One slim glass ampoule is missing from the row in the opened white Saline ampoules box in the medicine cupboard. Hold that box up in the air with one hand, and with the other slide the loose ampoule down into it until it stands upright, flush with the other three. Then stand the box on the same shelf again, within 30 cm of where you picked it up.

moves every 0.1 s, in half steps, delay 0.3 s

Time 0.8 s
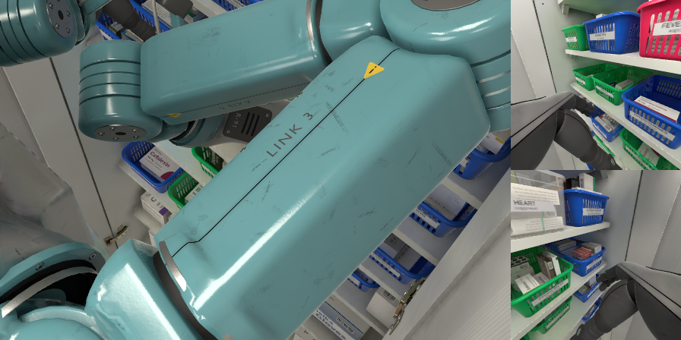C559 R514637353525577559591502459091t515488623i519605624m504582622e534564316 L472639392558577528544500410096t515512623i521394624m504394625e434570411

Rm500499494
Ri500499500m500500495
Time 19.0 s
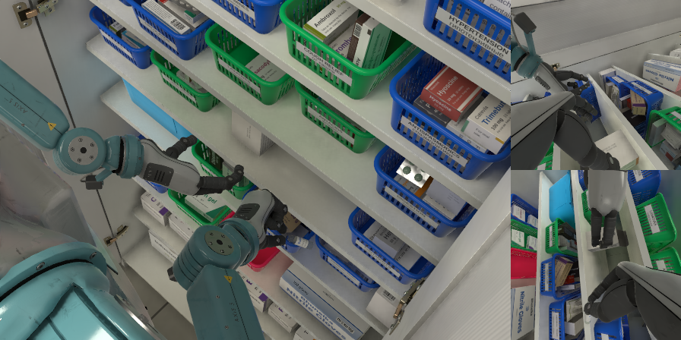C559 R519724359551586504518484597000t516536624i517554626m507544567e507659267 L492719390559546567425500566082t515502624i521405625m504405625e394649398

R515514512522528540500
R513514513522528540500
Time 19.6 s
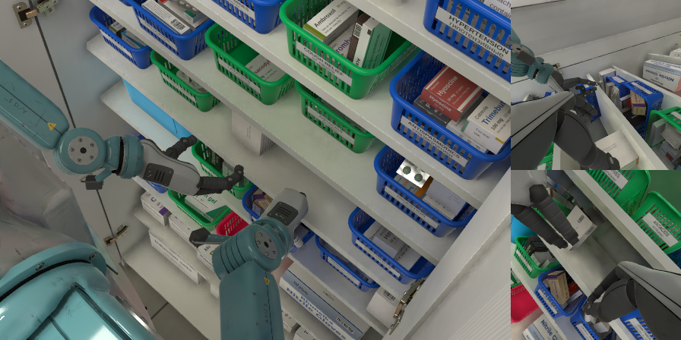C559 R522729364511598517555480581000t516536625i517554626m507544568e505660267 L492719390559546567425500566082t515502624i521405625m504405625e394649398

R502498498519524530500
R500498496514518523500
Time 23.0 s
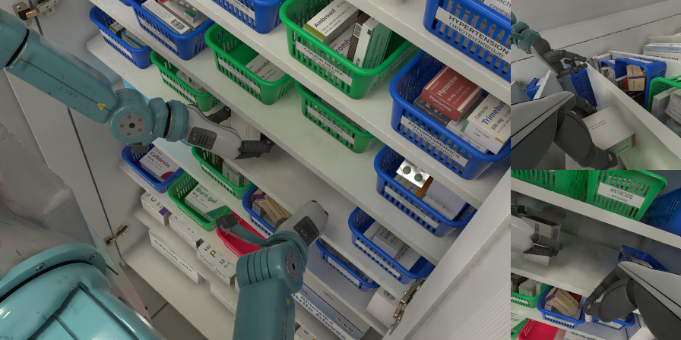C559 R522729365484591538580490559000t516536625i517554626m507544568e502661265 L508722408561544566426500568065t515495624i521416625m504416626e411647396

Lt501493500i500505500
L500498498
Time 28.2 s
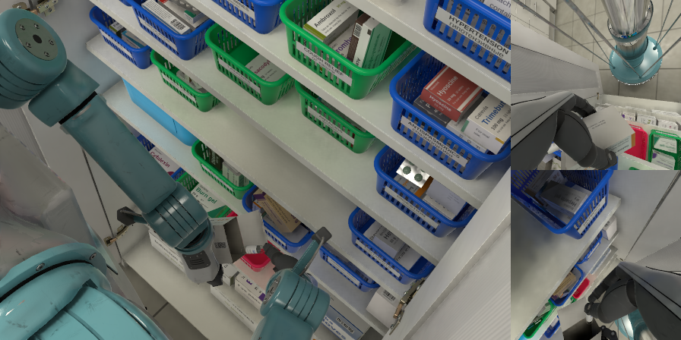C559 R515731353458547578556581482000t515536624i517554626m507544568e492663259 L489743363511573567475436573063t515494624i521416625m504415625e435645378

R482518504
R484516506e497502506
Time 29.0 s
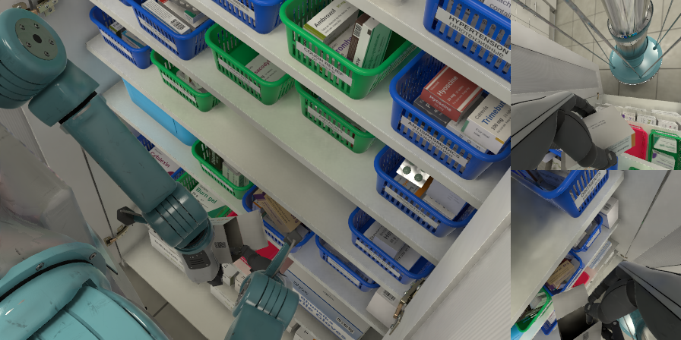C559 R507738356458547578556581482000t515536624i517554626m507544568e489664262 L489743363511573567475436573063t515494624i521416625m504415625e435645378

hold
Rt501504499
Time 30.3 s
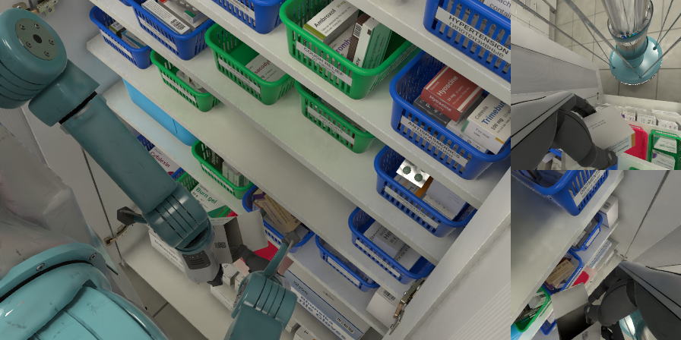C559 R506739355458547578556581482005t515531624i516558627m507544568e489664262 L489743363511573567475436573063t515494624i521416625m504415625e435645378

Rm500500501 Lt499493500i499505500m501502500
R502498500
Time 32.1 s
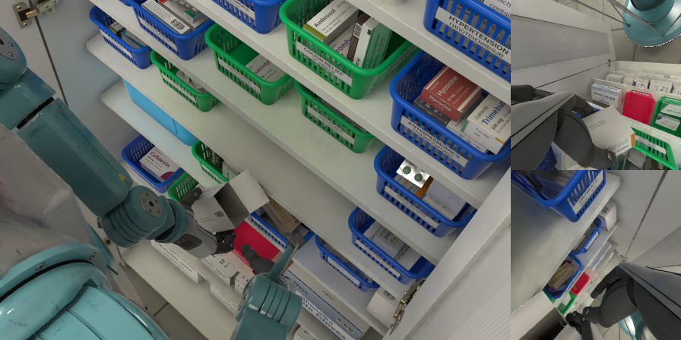C559 R508737354459546579556581482010t515530624i515564626m507544574e490663259 L491739375527553581444440557063t515494624i521416625m505415625e420652382

L496492504497500492500t502493500m499502500
L495484511494500484500
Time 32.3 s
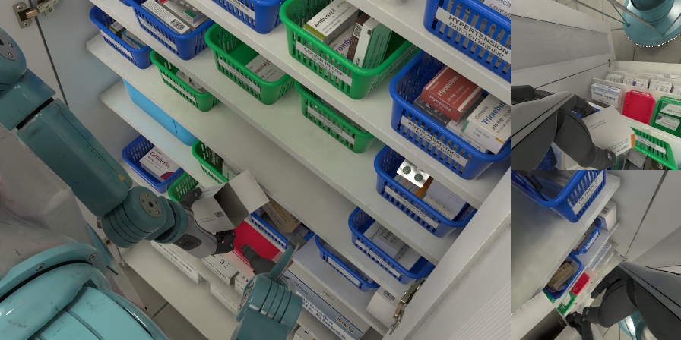C559 R508736354459546578556581482010t515530624i515564626m507544574e490663259 L491739375527552581444440557063t515494624i521416625m505415625e420652382

L493478511490500477500
L488470515487502469500
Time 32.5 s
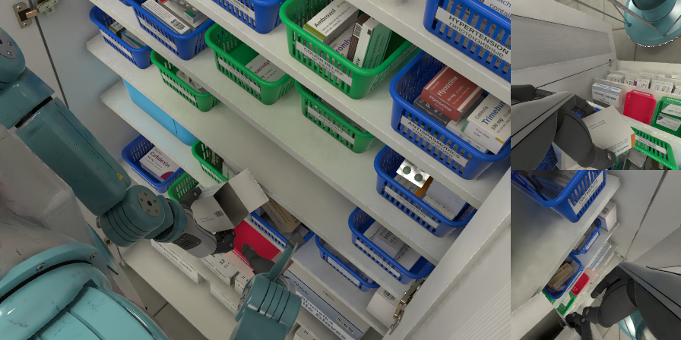C559 R508737354459546578556581482010t515530624i515564626m507544574e490663259 L490739375528553580443442558063t515494624i521416625m505415625e420652382

L486462518484504463500
L486458522484502459500
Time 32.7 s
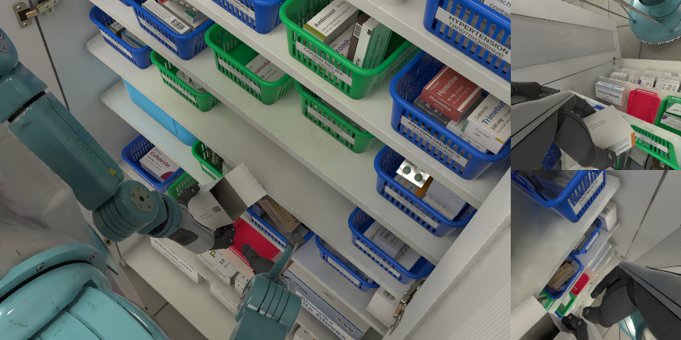C559 R508737354459546579556581482010t515530624i515564626m507544574e490663259 L490737376531553579439447559063t516494624i521416625m504415626e417652384

L486458524484502457500e430496525
L490462523484502459500t499493500e440496518
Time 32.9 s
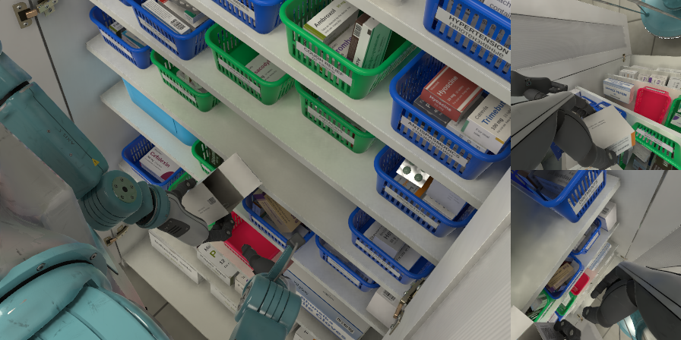C559 R508737354459546579556581482010t515530624i515564626m507544574e490663259 L489733378538553576434458562063t516494624i520416625m504415626e411652389

L496466524486502463500
L505476528489502473500
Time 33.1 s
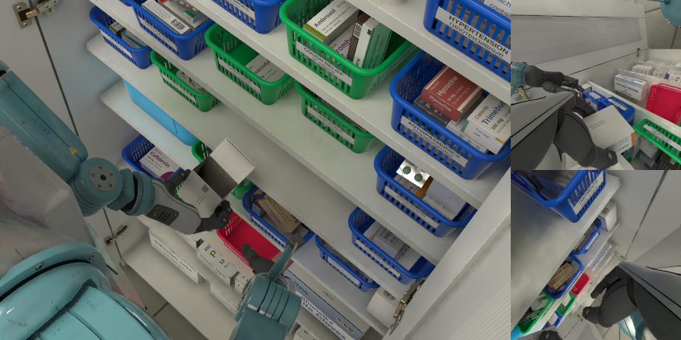C559 R508737354459546578556581482010t515530624i515564626m507544574e490663259 L488729380546551573429472565063t516494624i520416625m504415626e403652392

L515482533492502481500
L526488538495502488500
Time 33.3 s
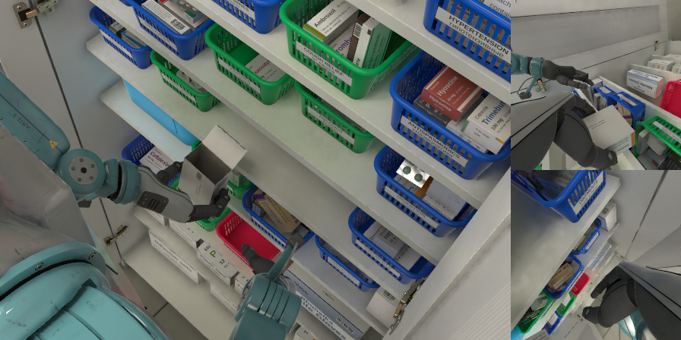C559 R508737354459546578556581482010t515530624i515564626m507544574e490663259 L487725382554548569426487566063t516494624i520416625m504415626e397651394

L534494541497500494500
L538498540
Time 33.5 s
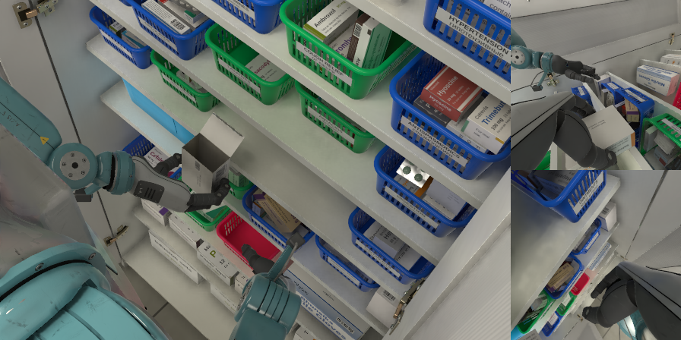C559 R508736354459546578556581482010t515530624i515564626m507544574e490663259 L488722385558546567426496567063t515493624i520416625m504415626e393651395

L539500542
L539500542
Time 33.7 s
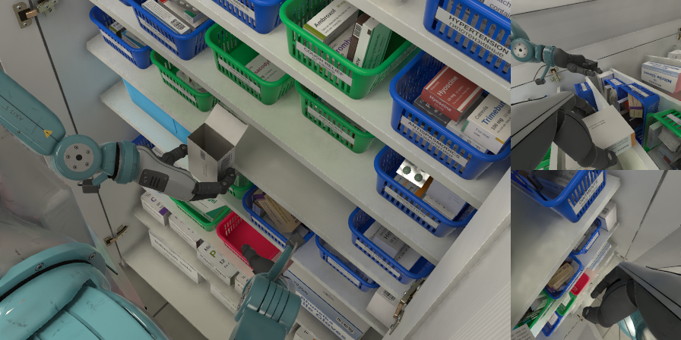C559 R508736354459546578556581482010t515530624i515564626m507544574e490663259 L491721390560545566426499568063t515493624i520416625m504415626e394650396

L541498542
L538500540
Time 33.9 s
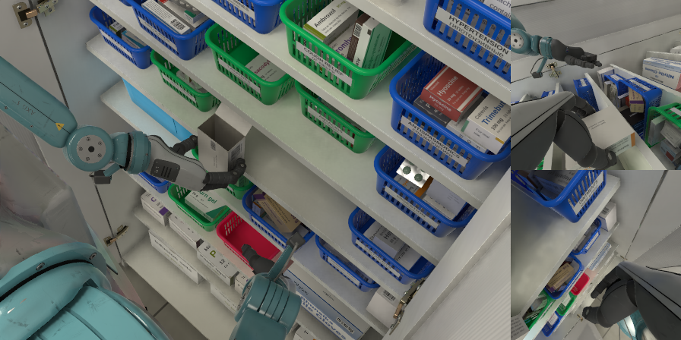C559 R508737354459546578556581482010t515530624i515564626m507544574e490663259 L495721394560545566426500568063t515493624i520416625m504415626e397650396

L536500539
L532502533
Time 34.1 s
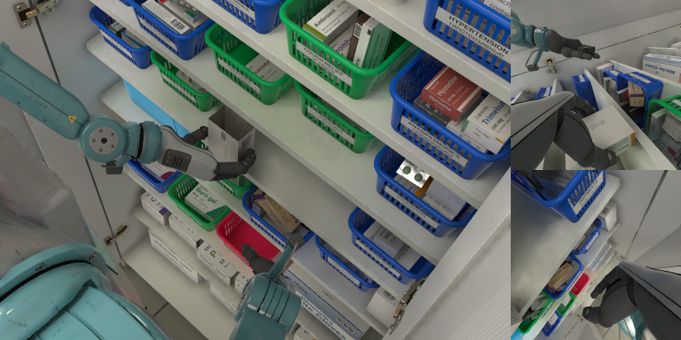C559 R508737354459546578556581482010t515530624i515564626m507544574e490663259 L499721399560545566426500568063t515493624i520416625m504415626e400649397

L525502526
L516502518
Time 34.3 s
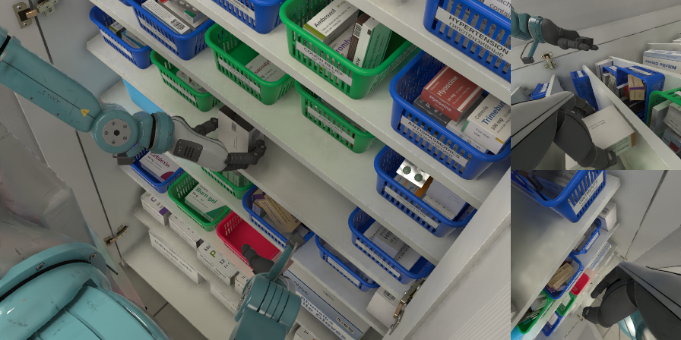C559 R508737354459546578556581482010t515530624i515564626m507544574e490663259 L503721403560544566426500568063t515493624i520416625m504415626e404649397

L509504511
L505504506
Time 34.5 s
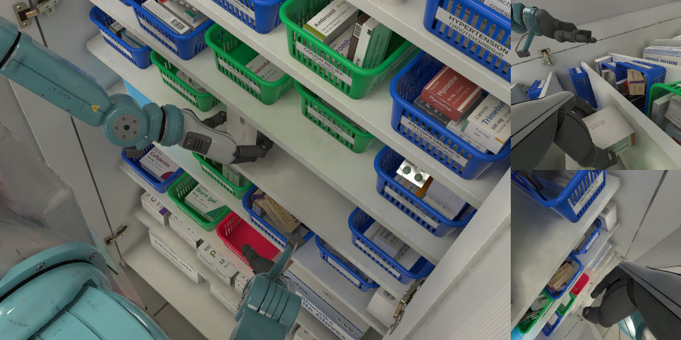C559 R508737354459546578556581482010t515530624i515564626m507544574e490663259 L506721406560545566426500568063t515493624i520416625m504415626e408648397

hold
L500502500
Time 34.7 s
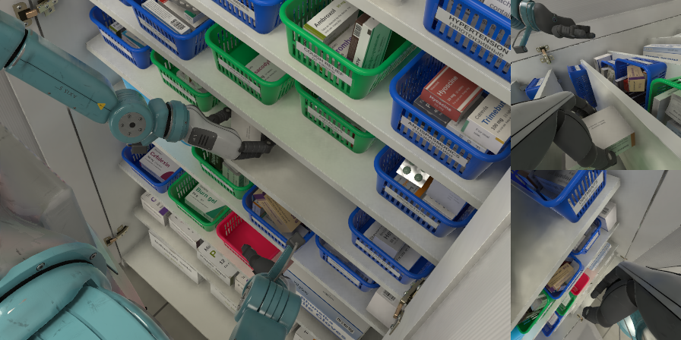C559 R508737354459546578556581482010t515530624i515564626m507544574e490663259 L508722408560545566426500568063t515493624i520416625m504415626e410647396

hold
hold
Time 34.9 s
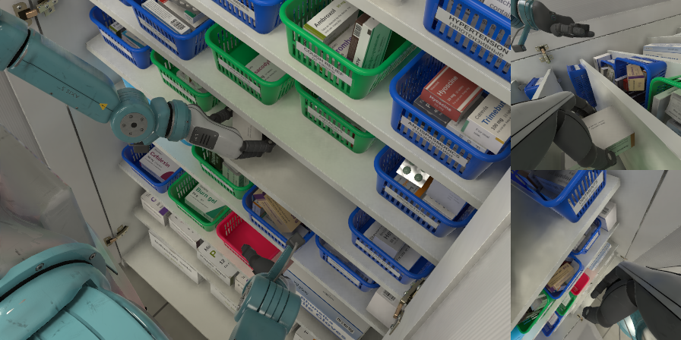C559 R508736354459546579556581482010t515530624i515564626m507544574e490663259 L508722408560544566426500568063t515493624i520416625m504415626e411647396

Rt500494500i500505500 Lt500497500i500502500m500501500
Rt500489500i500511500 Lt501500500i501500500m500501500
Rt500486500i500514500 Lt500501500i500499500m500499500
Lt500501500i500498500m500498500
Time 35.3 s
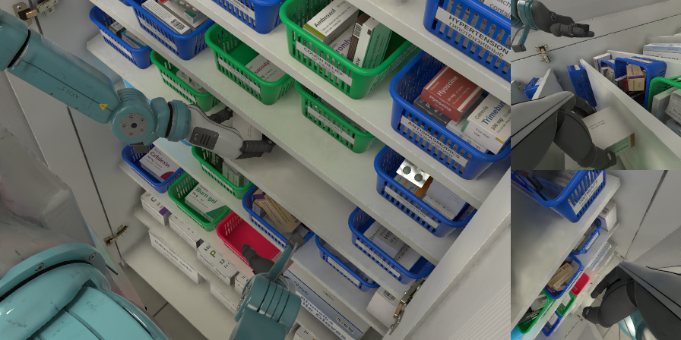C559 R508736354459546578556581482010t515529624i515565626m507544574e490663259 L508722408560544566426500567063t514493624i520416625m504415626e411647396

Lt500502500i500498500m500497500
Lt500503500i500497500m500497500
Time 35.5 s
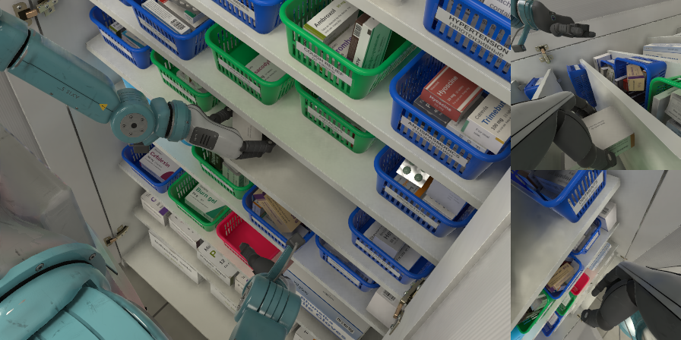C559 R508736354459546578556581482021t515522624i516572626m507544574e490663259 L508722408560544566426500567064t514495624i521415625m504415626e411647396

Lt501508500i500491500m500491500
Li500491500m500491500
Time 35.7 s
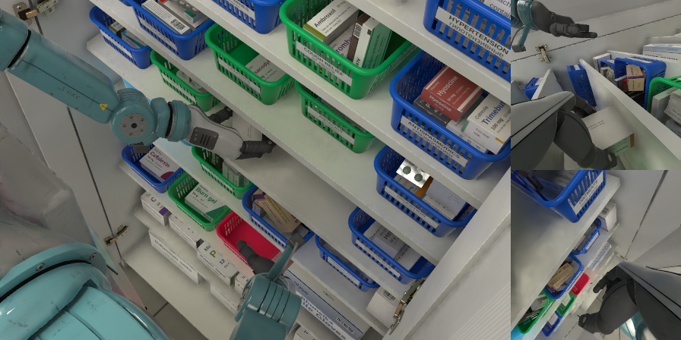C559 R508737354459546578556581482031t515516624i515579626m507544574e490663259 L508722408560545566426500567066t514495624i520414625m504414626e411647396

hold
Lt500501500
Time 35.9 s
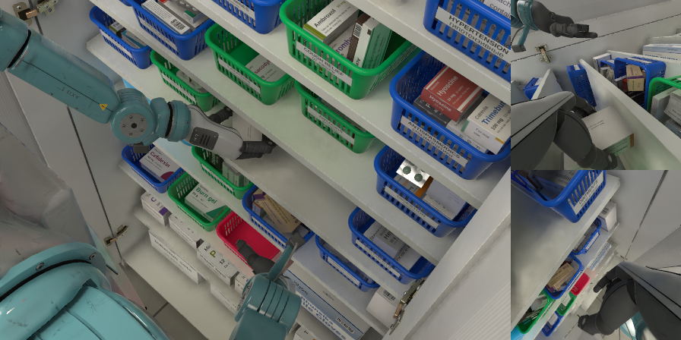C559 R508737354459546578556581482032t515515624i515579626m507544574e490663259 L508722408560545566426500567071t514497624i520412625m504411626e411647396

L498500496
L491500489i501500500
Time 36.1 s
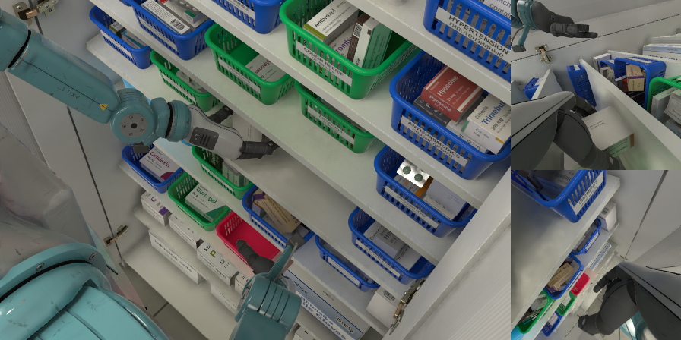C559 R508737354459546578556581482032t515515624i515579626m507544574e490663259 L508722408560545566426500567083t515503624i520405625m504405626e411647396

L480498480500500498500
L466498467e464506506
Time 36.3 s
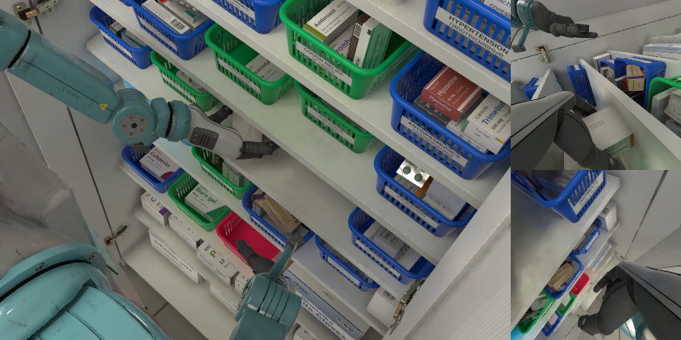C559 R508737354459546578556581482032t515515624i515579626m507544574e490663259 L508722408560545566426500568084t515503624i521404625m504403626e412647396

L457496454e454508507
L450494447e448510503
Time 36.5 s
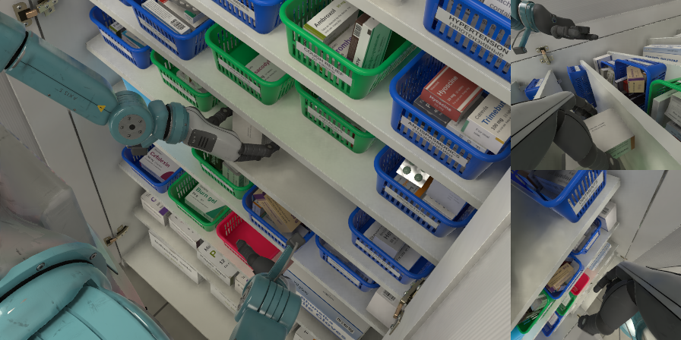C559 R508737354459546578556581482032t515515624i515579626m507544574e490663259 L507722407560544566426500568084t515503624i521404625m504403626e410648396

L446492441e444510500
L442490440e445508498
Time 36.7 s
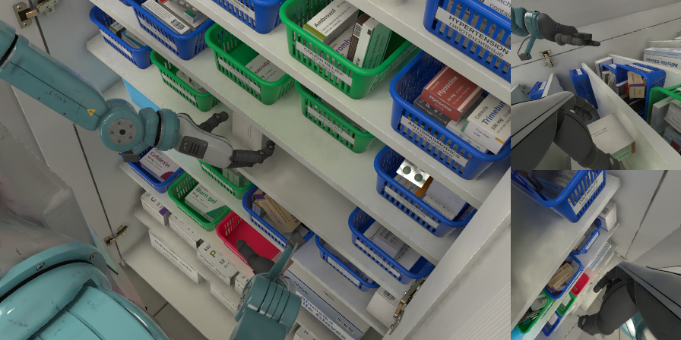C559 R508737354459546578556581482032t515515624i515579626m507544574e490663259 L503721403561544566426500567084t515503624i521404625m504403626e407648396

L448492447
L464494461
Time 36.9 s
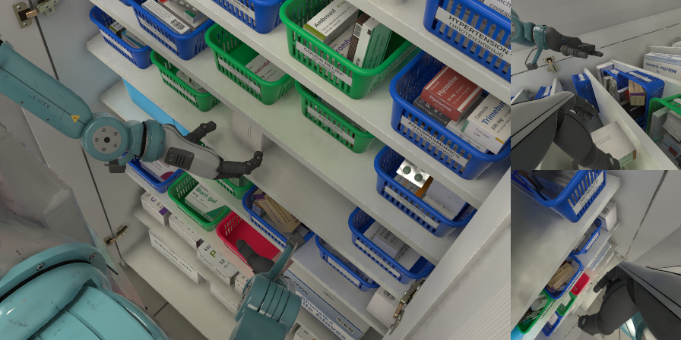C559 R508736354459546578556581482032t515515624i515579626m507544574e490663259 L498721397561544566426500567084t515503624i521404625m504403626e401649397

L480496478
L491500491
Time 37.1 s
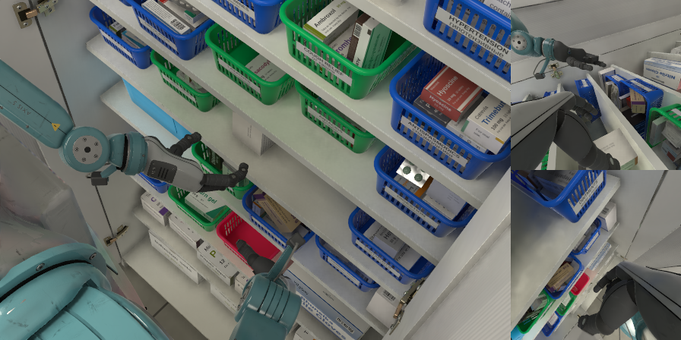C559 R508736354459546578556581482032t515515624i515579626m507544574e490663259 L492720390561544566426500567084t515503624i521404625m504403626e395650397

hold
hold
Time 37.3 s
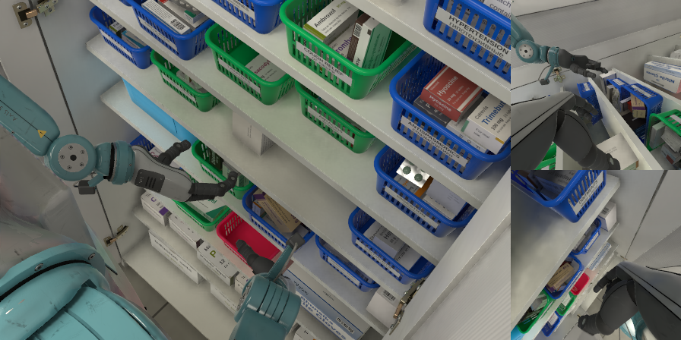C559 R508736354459546578556581482032t515515624i515579626m507544574e490663259 L488719387561544566426500567084t515503624i521404625m504403626e392651396

hold
hold
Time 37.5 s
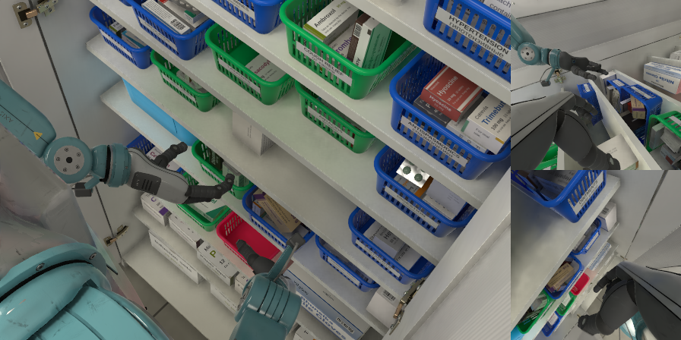C559 R508737354459546578556581482032t515515624i515579626m507544574e490663259 L488719386561544566426500567084t515503624i521404625m504403626e391651396

hold
hold
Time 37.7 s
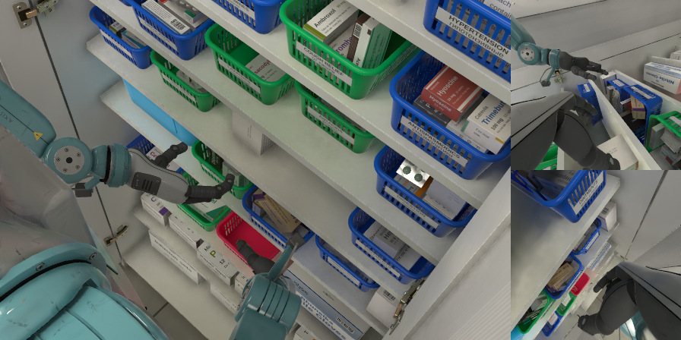C559 R508737354459546578556581482032t515515624i515579626m507544574e490663259 L488719386561544566426500568084t515503624i521404625m504403626e391651396

hold
hold
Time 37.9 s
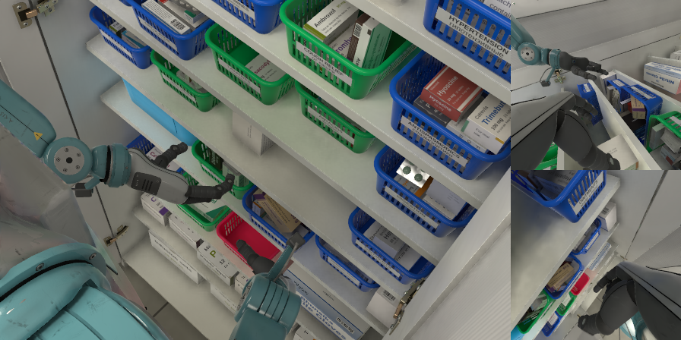C559 R508736354459546578556581482032t515515624i515579626m507544574e490663259 L488719386561544566426500568084t515503624i521404625m504403626e391651396

hold
hold
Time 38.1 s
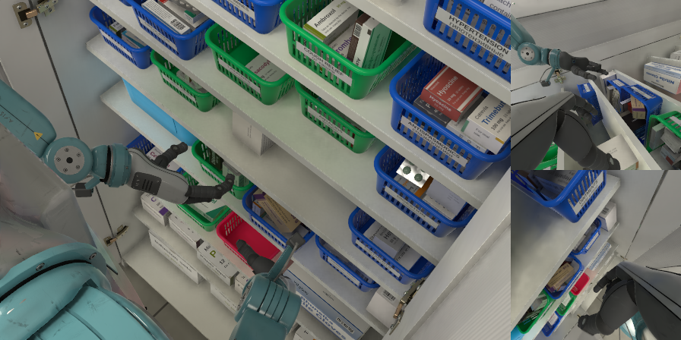C559 R508737354459546578556581482032t515515624i515579626m507544574e490663259 L488719386561544566426500568084t515503624i521404625m504403626e391651396

done
